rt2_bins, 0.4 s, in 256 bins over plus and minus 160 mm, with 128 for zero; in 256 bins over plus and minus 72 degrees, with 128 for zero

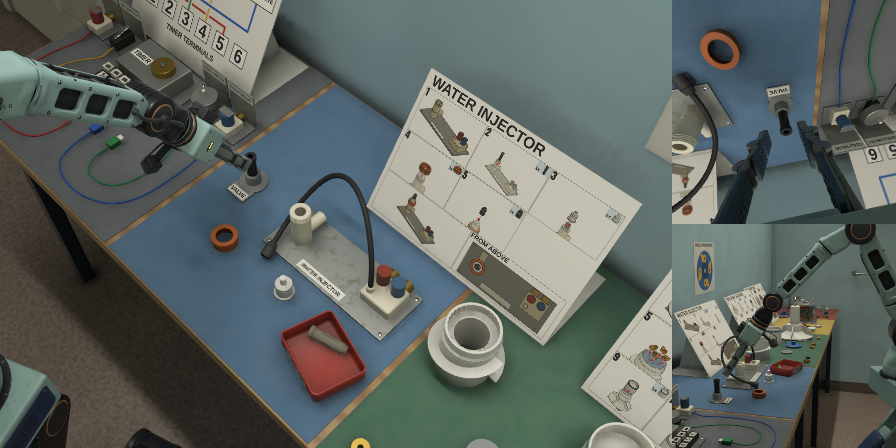R 591 -164 123, 51 -15 -85, 29 96 1, 43. Base. Camera -175 -672 1149, 55 21 -81, 37 -93 0

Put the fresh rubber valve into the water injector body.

0 149 122 108 128 128 128 175 128 128 128
